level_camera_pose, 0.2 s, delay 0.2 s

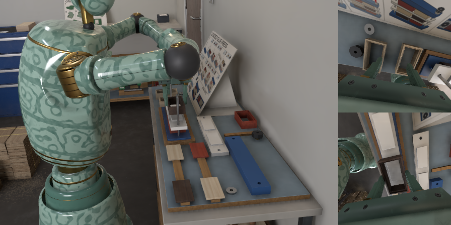R 2 437 1122, 1 100 0, 100 -1 9, 55. L -24 496 1429, 0 100 -1, 10 -1 -100, 66. Base. Camera 572, -2 39 92, 100 5 0
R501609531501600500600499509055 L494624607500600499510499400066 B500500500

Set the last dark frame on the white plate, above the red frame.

R500612531500600500600500509045
